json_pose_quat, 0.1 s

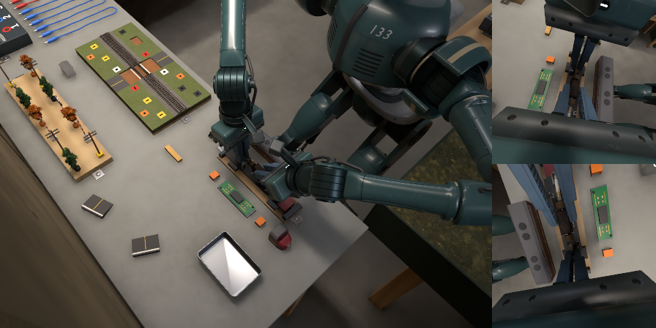R 469 63 50, -3 16 -99, 98 19 0, 5. L 455 134 64, 13 -70 -71, -98 -18 0, 17. Camera 745 473 789, -31 -44 -84, -85 53 4
{"right": {"position": [0.469, 0.063, 0.050], "rotation": [0.066, -0.636, -0.767, -0.052], "gripper": 0.005}, "left": {"position": [0.455, 0.134, 0.064], "rotation": [0.246, 0.711, -0.590, 0.293], "gripper": 0.017}}

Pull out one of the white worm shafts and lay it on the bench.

{"right": {"position": [0.470, 0.058, 0.062], "rotation": [0.067, -0.636, -0.767, -0.052], "gripper": 0.006}, "left": {"rotation": [0.246, 0.710, -0.591, 0.293], "gripper": 0.013}}
